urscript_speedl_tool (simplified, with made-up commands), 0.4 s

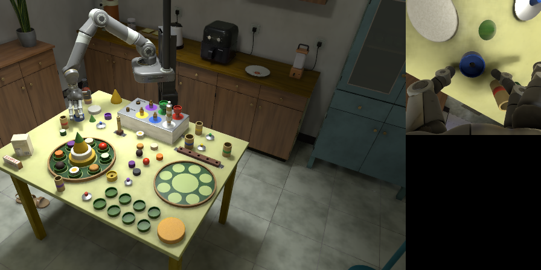R -775 1216 1799, 2 100 -6, 27 -6 -96, 82, tips 0 -54 176, 30 124 157, 0 52 178, -30 125 157. Base. Camera 2133, 5 60 80, 100 -8 0

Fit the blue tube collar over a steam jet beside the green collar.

speedl(in_tool([-0.001, -0.004, 0.070, 0.00, 0.00, 0.00]), a=5)
rq_move(131)
set_thumb([0.000, 0.009, 0.000])
set_index([0.000, 0.004, -0.002])
set_middle([0.000, -0.011, 0.000])
set_ring([0.000, -0.003, 0.002])
set_base([0.000, 0.000, 0.000])
